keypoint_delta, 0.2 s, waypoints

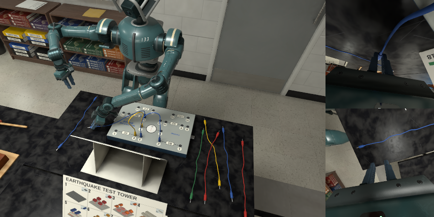R -537 893 1018, 14 99 -5, -33 0 -94, 26. L -395 1051 830, -55 83 -8, 16 0 -99, 12. Base. Camera 1883, 1 73 68, 100 -2 0

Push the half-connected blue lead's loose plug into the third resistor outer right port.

R500500500 L504447504510506505511506482 B500500500
